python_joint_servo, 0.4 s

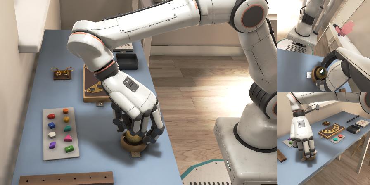R joints -11 27 79 -28 133 167, 518 153 48, 0 0 -100, -91 42 0, 62, tips 22 25 177, 34 108 178, 9 108 178, -14 57 94, -30 55 85. Torso joints 292. Base. Camera 596 865 684, -9 -81 -57, -100 6 8
arm.servo_j([-0.196, 0.464, 1.376, -0.483, 2.320, 2.915])
arm.gripper.move(0.062)
arm.move_thumb(0.022, 0.025, 0.177)
arm.move_index(0.034, 0.108, 0.178)
arm.move_middle(0.009, 0.108, 0.178)
arm.move_ring(-0.014, 0.057, 0.094)
arm.move_little(-0.030, 0.055, 0.085)
torso.move(0.292)
base.move(0.000, 0.000, 0.000)

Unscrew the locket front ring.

arm.servo_j([-0.199, 0.468, 1.370, -0.495, 2.331, 2.900])
arm.gripper.move(0.026)
arm.move_thumb(0.022, 0.040, 0.177)
arm.move_index(0.034, 0.091, 0.178)
arm.move_middle(0.009, 0.090, 0.178)
arm.move_little(-0.030, 0.056, 0.085)
